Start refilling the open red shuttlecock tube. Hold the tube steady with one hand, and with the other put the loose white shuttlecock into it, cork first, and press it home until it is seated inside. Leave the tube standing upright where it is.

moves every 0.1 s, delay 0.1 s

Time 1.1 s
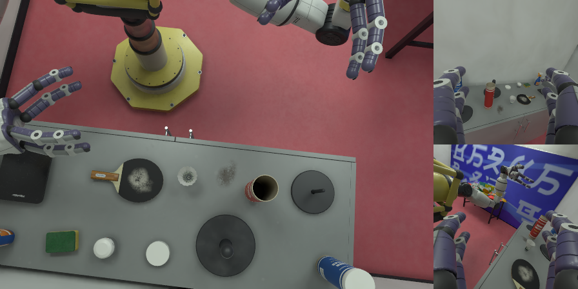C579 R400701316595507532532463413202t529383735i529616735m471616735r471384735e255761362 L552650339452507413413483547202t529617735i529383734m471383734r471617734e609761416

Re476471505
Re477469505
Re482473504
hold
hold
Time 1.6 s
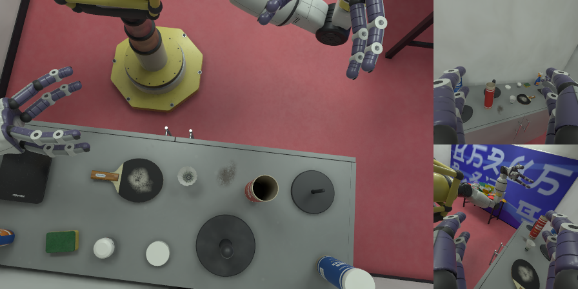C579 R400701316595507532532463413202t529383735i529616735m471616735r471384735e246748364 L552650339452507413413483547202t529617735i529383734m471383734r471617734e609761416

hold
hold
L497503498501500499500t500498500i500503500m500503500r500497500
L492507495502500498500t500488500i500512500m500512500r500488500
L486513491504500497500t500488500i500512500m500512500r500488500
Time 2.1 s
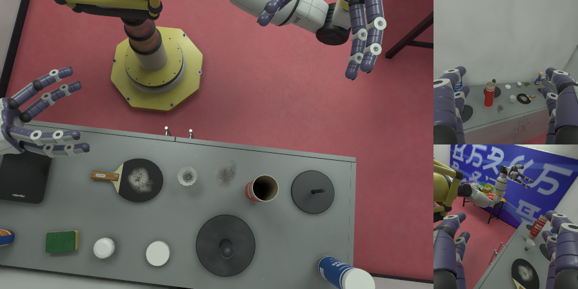C579 R400701316595507531532463413202t529383735i529616735m471616735r471384735e246748364 L550651338452509413413483547198t529612735i529388735m471388735r471612735e610760416

L480518487507500496500t500490500i500511500m500511500r500489500
L474523482509499495500t500494500i500511500m500511500r500489500
L468528479510499493500t500495500i500511500m500511500r500489500
L465532478511500493500t500494500i500511500m500511500r500489500
L464534477511500492500t500493500i500511500m500511500r500489500
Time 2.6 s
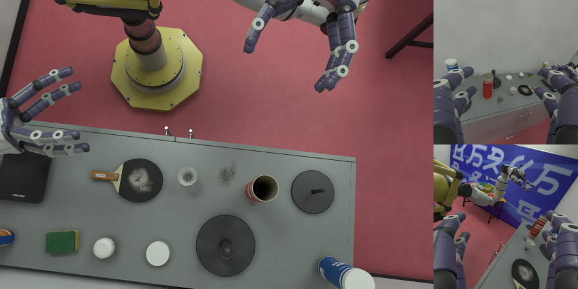C579 R400701316595507531532463413202t529383735i529616735m471616735r471384735e246748364 L536665329454527415411485543165t529598735i529407735m471407735r471593735e613752420

L464534476511500492500t500492500i500511500m500511500r500489500
L464533476511500492500t500492500i500511500m500511500r500489500
L464534476512500493500t500491500i500511500m500511500r500489500
L465534477511500493500t500491500i500512500m500512500r500488500
L467534478510501493500t500491500i500512500m500512500r500488500
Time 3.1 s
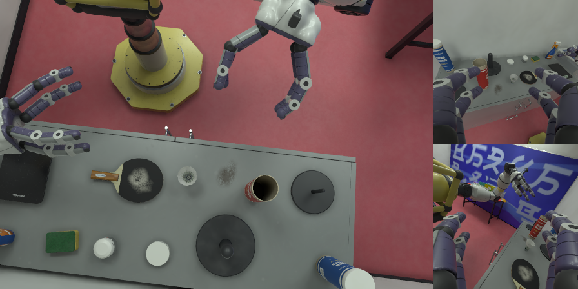C579 R400701316595507532532463413202t529383735i529616735m471616735r471384735e246748364 L518684316462551423408489539134t529584735i529425735m471425735r471575735e618726427

L468532478510501493500t500491500i500512500m500512500r500488500
L468531478510501494500t500491500i500512500m500512500r500488500
L469530479509500494500t500490500i500512500m500512500r500488500e489431500
L471531479509500495500t500490500i500505500m500505500r500495500
L470533479509501495500t500489500i500505500m500504500r500495500
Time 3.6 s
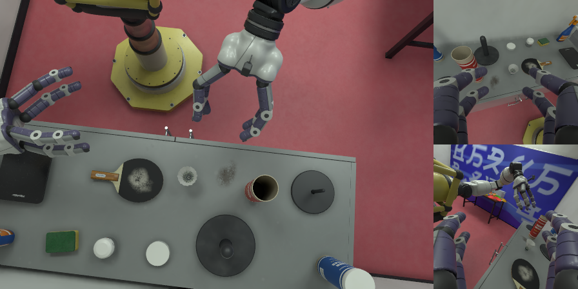C579 R400701316595507532532463413202t529383735i529616735m471616735r471384735e246748364 L502702305470570435407494536101t529569735i529442735m471442735r471558735e613685429

L469533479509501494500t500489500r500498500
L470535477509500494500t500499500i500504500m500504500r500496500
L470537476508500495500t500492498i500516497m500516497r500484497
L472539477507501495500t500499500i500501500m500501500r500499500
L476537479506501496500t500495500i500496500r500504500e469474463
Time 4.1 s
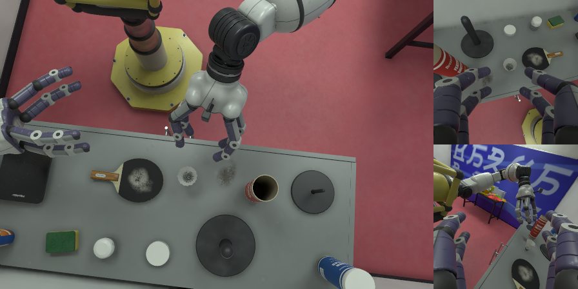C579 R400701316595507532532463413202t529383735i529616735m471616735r471384735e246748364 L486722294480583449406499535079t529557734i529453733m471452733r471547733e593653414

L480531482504500498500
L485526486503500499500t500498500
L489517490
L494510494m500499500
L497504498499501501500
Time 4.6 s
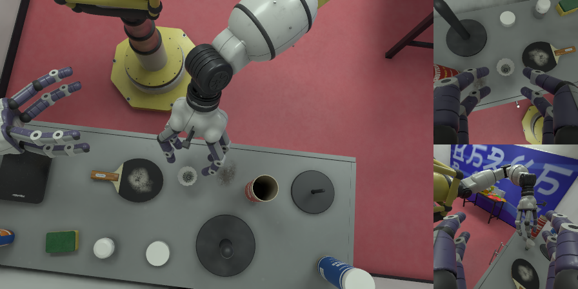C579 R400701316595507531532463413202t529383735i529616735m471616735r471384735e246748364 L479735287483587454406500535085t529556735i529445734m471445735r471556734e583646402

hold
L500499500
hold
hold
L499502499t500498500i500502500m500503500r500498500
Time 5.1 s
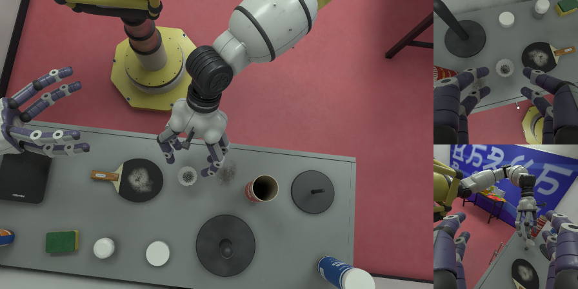C579 R400701316595507531532463413202t529383735i529616735m471616735r471384735e246748364 L479735287482587453407500536085t529556735i529445734m471445735r471556734e584647402

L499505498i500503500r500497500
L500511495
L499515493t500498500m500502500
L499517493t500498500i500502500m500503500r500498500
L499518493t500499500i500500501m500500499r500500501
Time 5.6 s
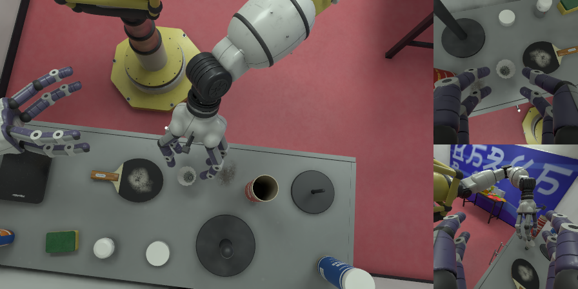C579 R400701316595507531532463413202t529383735i529616735m471616735r471384735e246748364 L478740285482587454407500536080t529553735i529447734m471448735r471553734e583647399

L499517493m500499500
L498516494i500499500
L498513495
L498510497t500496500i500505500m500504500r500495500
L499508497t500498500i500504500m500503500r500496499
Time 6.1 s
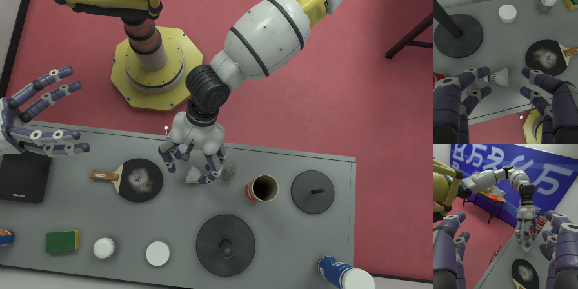C579 R400701316595507531532463413202t529383735i529616735m471616735r471384735e246748364 L478749281482587454407500536078t529552735i529448735m471448735r471552735e580648394

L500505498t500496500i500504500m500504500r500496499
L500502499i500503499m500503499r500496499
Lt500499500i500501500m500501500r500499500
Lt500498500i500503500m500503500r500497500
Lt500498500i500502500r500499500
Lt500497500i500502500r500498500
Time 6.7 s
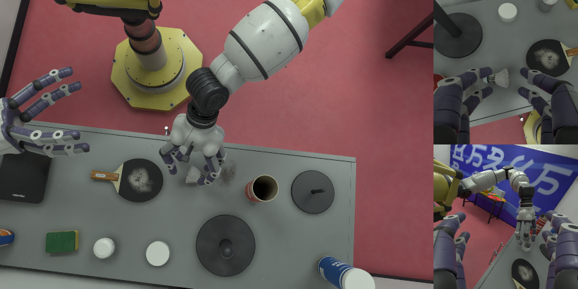C579 R400701316595507531532463413202t529383735i529616735m471616735r471384735e246748364 L477750281482587453407500536068t529547735i529454734m471453734r471546734e580648394

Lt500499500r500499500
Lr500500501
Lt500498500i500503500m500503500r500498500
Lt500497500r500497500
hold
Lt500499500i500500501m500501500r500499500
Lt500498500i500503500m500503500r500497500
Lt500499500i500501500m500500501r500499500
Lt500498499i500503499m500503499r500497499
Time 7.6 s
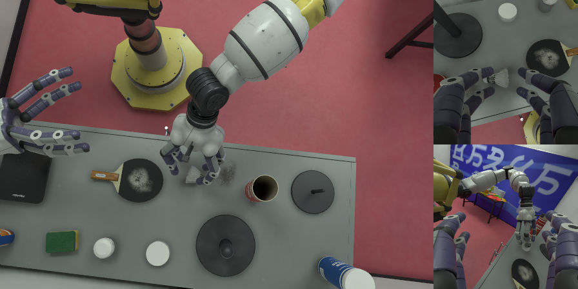C579 R400701316595507531532463413202t529383735i529616735m471616735r471384735e246748364 L477750281482587453407500536058t529542735i529458735m471458735r471542734e580648394

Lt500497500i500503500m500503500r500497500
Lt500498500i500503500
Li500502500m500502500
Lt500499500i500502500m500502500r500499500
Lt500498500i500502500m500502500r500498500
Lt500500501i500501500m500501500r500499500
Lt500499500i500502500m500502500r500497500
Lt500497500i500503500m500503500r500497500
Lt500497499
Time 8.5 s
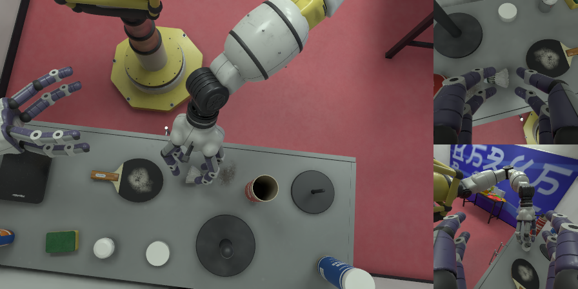C579 R400701316595507531532463413202t529383735i529616735m471616735r471384735e246748364 L477750281482587453407500536050t529538735i529463734m471463734r471537734e580648394

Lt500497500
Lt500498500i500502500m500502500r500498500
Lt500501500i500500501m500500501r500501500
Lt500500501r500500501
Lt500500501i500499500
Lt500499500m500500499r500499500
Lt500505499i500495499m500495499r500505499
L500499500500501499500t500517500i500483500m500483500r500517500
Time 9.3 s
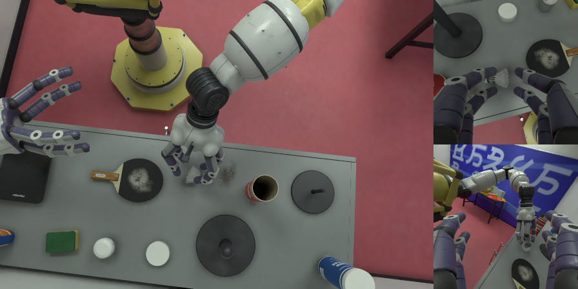C579 R400701316595507531532463413202t529383735i529616735m471616735r471384735e246748364 L477750281482587453407500536045t529535735i529465735m471465735r471535735e580648394

L499497500500503498500t500520500i500480500m500480500r500520500
L499494500500507498500
L499492499500510497500
L498490499500513496500
L497488499500516495500
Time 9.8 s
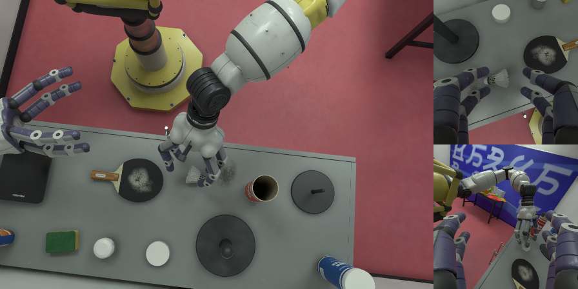C579 R400701316595507531532463413202t529383735i529616735m471616735r471384735e246748364 L477746281480587456413505549086t529556735i529444734m471444734r471555735e581650394

L497488499501517495500
L497489498501517495500
L496491498500518494500
L497493499500517494500e500507491
L497495499500517494500
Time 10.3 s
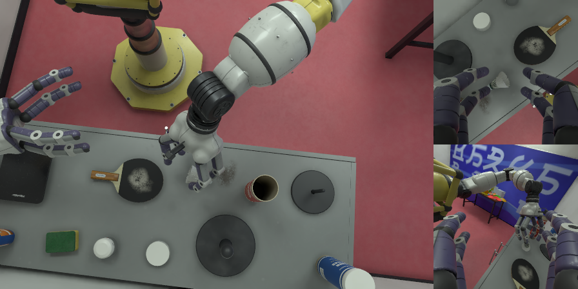C579 R400701316595507531532463413202t529383735i529616735m471616735r471384735e246748364 L475741281476590464435513575086t529556735i529444734m471444734r471556735e582653390

L497496498500517495500
L496498499501517495500
L497498498501518495500
L496500498500517494500
L496499499500517494500
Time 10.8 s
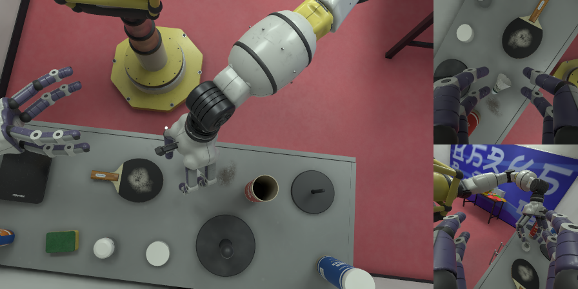C579 R400701316595507531532463413202t529383735i529616735m471616735r471384735e246748364 L473740280475593472464518592086t529556735i529444734m471444734r471556735e580655385

L496499499500517494500
L497500499500518495500
L497501498500517495500
L496500499500517494500
L495499499501517494500
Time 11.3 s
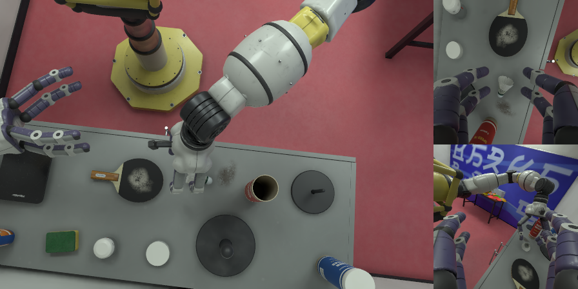C579 R400701316595507531532463413202t529383735i529616735m471616735r471384735e246748364 L471740280477595480498520598086t529556735i529444734m471444734r471556735e576656379

L496500499501516494500e490502487
L498501498500513495500
L498501500500511496500
L497499500500507498500
L499499500500504499500
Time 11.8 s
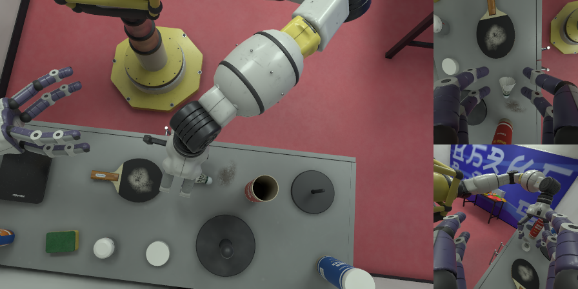C579 R400701316595507531532463413202t529383735i529616735m471616735r471384735e246748364 L470740280480597486523519596086t529556735i529444734m471444734r471556735e571656374

L500501499500502499500
hold
hold
hold
L500503500
L499507500t500498500i500503500m500503500r500497500
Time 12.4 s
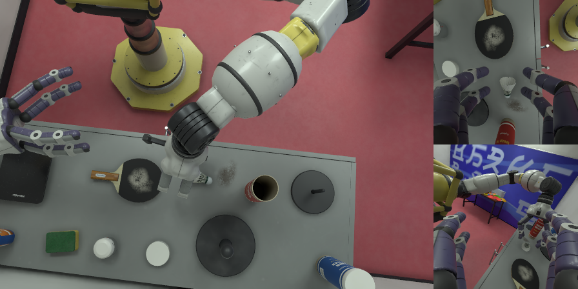C579 R400701316595507531532463413202t529383735i529616735m471616735r471384735e246748364 L470740280481597486525518595086t529556735i529444734m471444734r471556735e571656374

L499513500t500497500
L498517499
L498521499500501501500t500499500i500501500m500501500r500499500
L499522499t500499500
L499521499
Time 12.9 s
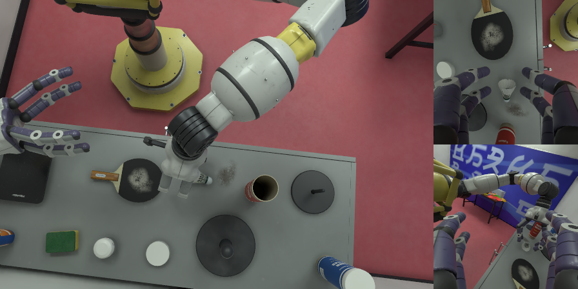C579 R400701316595507531532463413202t529383735i529616735m471616735r471384735e246748364 L469748280480597487526518595081t529553735i529447735m471447735r471553735e571659372

L499520499
L499517499
L499513500t500495500i500505500m500505500r500495500
L499508500t500498500i500503500m500503500r500497500
L499506499t500497500i500504500m500504500r500496500
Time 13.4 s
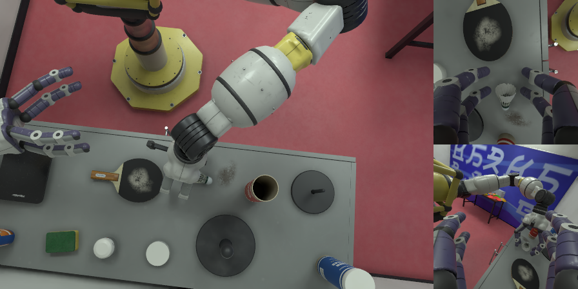C579 R400701316595507531532463413202t529383735i529616735m471616735r471384735e246748364 L468757279480597487526518595076t529550735i529449735m471449735r471551735e571661370

Lt500497499i500503499m500503499r500497499
Lt500499500i500501500m500501500r500499500
Li500501500m500501500r500499500
Lt500499500i500502500m500502500r500498500
hold
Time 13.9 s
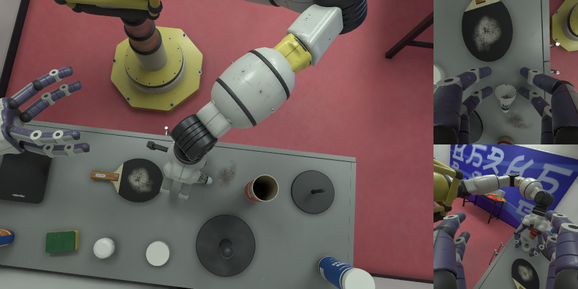C579 R400701316595507531532463413202t529383735i529616735m471616735r471384735e246748364 L468758279480597487526518595071t529549735i529452734m471452734r471548734e571661370

hold
Lt500498500i500502500m500502500r500498500
Lt500499500
Lt500498500i500502500m500502500r500497500
Lr500498500
Lt500498500i500502500m500502500r500498500
Lt500499500i500501500m500501500
Lt500498500i500502500m500502500r500498500
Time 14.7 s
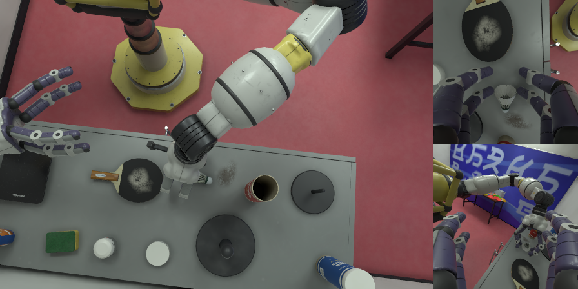C579 R400701316595507531532463413202t529383735i529616735m471616735r471384735e246748364 L468758279480597487526518595063t529545734i529456734m471456734r471544734e571661370

Lt500499500
Lt500499500i500502500m500502500r500498500
Lt500499500i500502500m500503500r500497500
hold
Lt500499500
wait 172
L501495500
R501500500 L501489500500499501500e504501503
R505500499500501500500 L502480500499498502500e507500507
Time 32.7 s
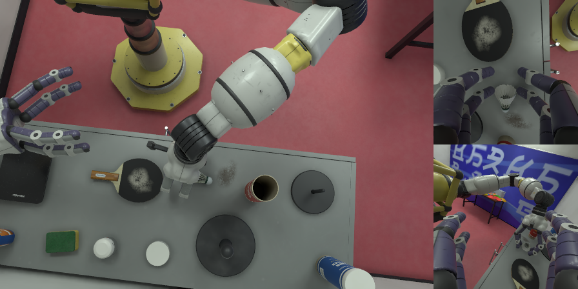C579 R400701316595507531532463413202t529383735i529616735m471616735r471384735e246748364 L468757279480597486525519595058t529542734i529459734m471457734r471542735e572661370

R511501498501502500500t500506500i500494500m500494500r500506500e506507498 L504473500499497504500
R519503496502504500500t500512500i500488500m500488500r500512500e515518495 L505466500498496506500t500498500i500502500m500502500r500498500
R527504493503506500500t500511500i500489500m500489500r500511500e517520495 L507462499498495508500
R538506490505509499500t500508500i500489500m500489500r500511500e515511494 L509460499497493511500t500496500i500504500m500504500r500495500
R545506487505511499500t500506500i500489500m500489500r500511500 L511461499497491513500t500496500m500504500
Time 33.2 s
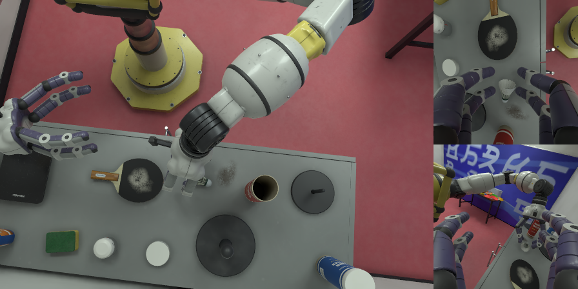C579 R410702313597506525526466409183t529395735i529604735m471604735r471396735e253753362 L471740279471594482516524596055t529540734i529460734m471460734r471539734e580662379

R549509486505512499500t500505500i500489500m500489500r500511500 L512464499496490514500t500496500i500504500m500504500
R550510484506512499500t500506500i500490500m500489500r500511500 L513466498496490515500t500499500i500501500m500502500r500498500
R550513483506513499500t500507500i500489500m500489500r500511500e514490490 L515466498496491516500t500499500i500502500m500502500r500497500
R550513483506513500500t500508500i500489500m500489500r500511500 L517467498496491515500i500501500r500498500
R549514482505514500500t500508500i500489500m500489500r500511500 L518468498496490515500t500498500i500502500m500502500
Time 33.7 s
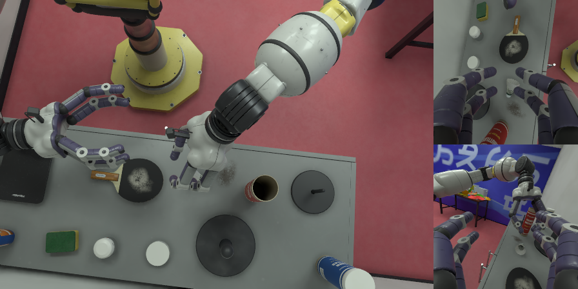C579 R436708304600504508508476403155t529406735i529587735m471586735r471414735e262750356 L477721277453583469492531595047t529536734i529464734m471465734r471534734e594670393

R549515481505514500500t500509500i500489500m500489500r500511500e515474488 L518468498496490516500t500499500i500501500r500499500
R549516482505514499500t500509500i500489500m500489500r500511500e514461487 L520470497495490516500t500499500i500501500m500502500r500498500
R548516481506514500500t500509500i500490500m500490500r500510500e515447486 L521471497495490516500m500499500r500501500
R543515483505513500500t500509500i500496500m500496500r500504500e517440487 L520474498496491514500r500502500
R538514483504511501500t500510500i500496500m500497500r500503500e519428489 L518477497496492513500
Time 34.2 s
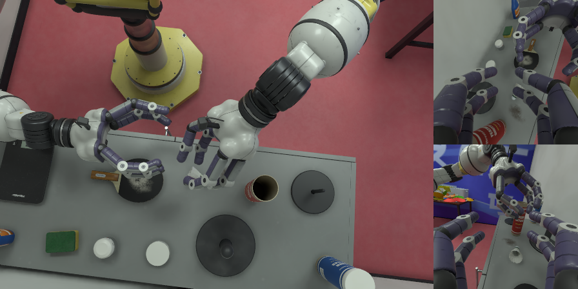C579 R462715294599503487487487402124t529421735i529570735m471570735r471430735e273735348 L486704275440565453465532588044t529535734i529466734m471466734r471533734e606683406

R535514484504510501500t500510500 L517479496496493512500
R536513483504510501500t500503500i500489499m500489499r500511499 L519480496496493512500
R535515484504510502500t500502500i500499500m500499500r500501500e544410497 L520482497496493512500
R538516481504511502500t500502500e552418500 L522481497496492513500
R542517478504511502500 L526479496496490514500
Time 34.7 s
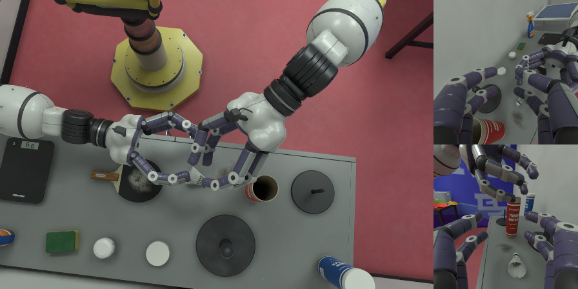C579 R482722285596503472473495404109t529430735i529564735m471565735r471435735e292705344 L496692273435549441448527581044t529535734i529466734m471465734r471535734e612695414

R546519478504510502500 L529479494495490516500
R546518479503508502500 L530480494495490516500
R540515482502506502500 L532482494495490515500
R532513485 L533483493495490515500
R522509490500503501500 L535486493495491515500
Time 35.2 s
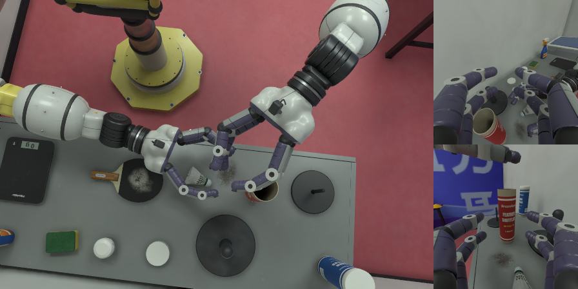C579 R504732274593506463463500407110t529432735i529567735m471568735r471432735e319699343 L511680269437527427428516568044t529535734i529466734m471465734r471535734e617711423

R515507493 L536489492495491514500
R507503495 L534492493496492512500
L530493494496493510500
L523495495497495506500
L515497496498496504500
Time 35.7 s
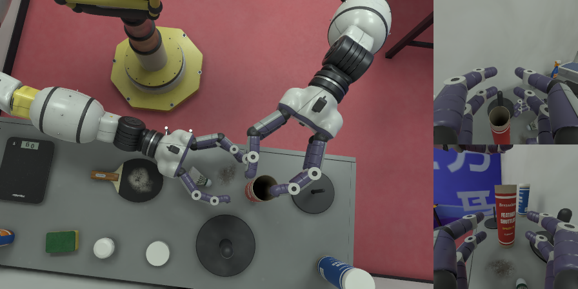C579 R509734272592506461461500408110t529432735i529567735m471568735r471432735e324699343 L529674265444509418418503557044t529535734i529466734m471465734r471535734e618724429

R500500500 L508498497
hold
hold
hold
R495499502 L497502501501501499500t500504500i500495500m500496500r500505500
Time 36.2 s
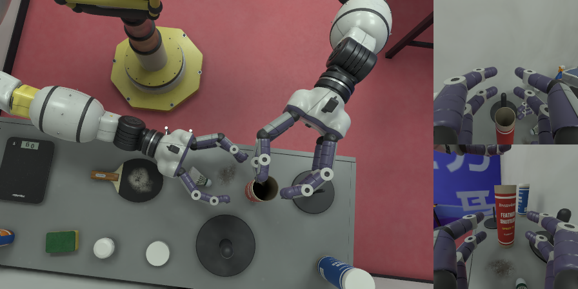C579 R509734272592507461461500408110t529432735i529567735m471568735r471432735e325698343 L532673264446507416416501555044t529535734i529466734m471465734r471535734e618725429

R490497504 L495504501501502497500t500516500i500483500m500484500r500516500
R481494507 L490507502501504494500t500520500i500479500m500480500r500520500
R474492511 L487510503502506491500
R465490515 L482514504503508489500i500493500
R458487519 L479516505504510487500
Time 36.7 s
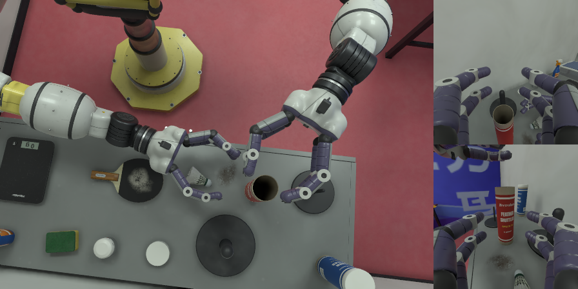C579 R500731276591506460460500408110t529432735i529567735m471568735r471432735e314690345 L527677265441514420421508560084t529555734i529445734m471446734r471554734e618720428

R453486520 L476518505504511485500
R452485521 L475518505504511484500
R452485521 L475519504505511484500e494470482
R452485521 L475519504505511484500e492468480
R452486521 L474521504505512483500
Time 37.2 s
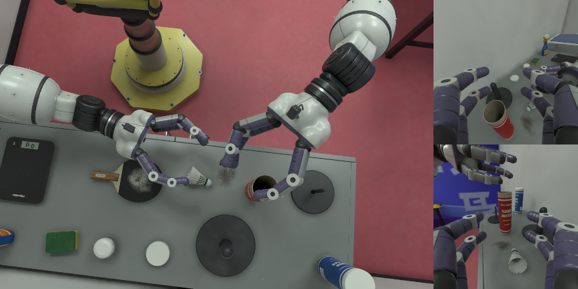C579 R475724286591506459459500409110t529432735i529567735m471568735r471432735e289677352 L515688269434534433437523574085t529556734i529445734m471444734r471555734e616707420

R452486521 L473520505505512483500
R451485521 L474520505505511484500
R452484521 L475520504505510484500
R453486521 L475520504505511484500
R456487519 L476520505505511483500
